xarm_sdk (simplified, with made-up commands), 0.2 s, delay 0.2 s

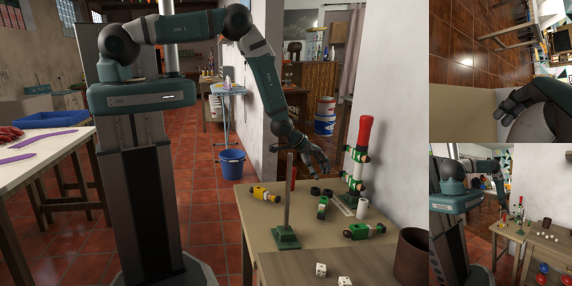R 257 608 57, 50 17 -85, -30 95 1, 42, tips 15 19 124, 21 75 126, 4 75 125. Base. Camera 856 -30 467, -88 34 -33, 37 93 -4
arm.set_servo_cartesian([257.0, 608.0, 56.9, 179.4, 31.5, -162.6])
arm.set_gripper_position(369)
arm.move_thumb(15.2, 18.6, 124.3)
arm.move_index(21.1, 75.0, 125.6)
arm.move_middle(4.2, 75.5, 125.3)
base.move(0.0, 0.0, 0.0)

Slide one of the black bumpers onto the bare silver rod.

arm.set_servo_cartesian([305.3, 589.4, 67.7, 179.8, 37.2, -162.1])
arm.set_gripper_position(373)
arm.move_thumb(15.2, 17.8, 124.4)
arm.move_index(21.0, 75.2, 125.6)
arm.move_middle(4.1, 75.4, 124.9)
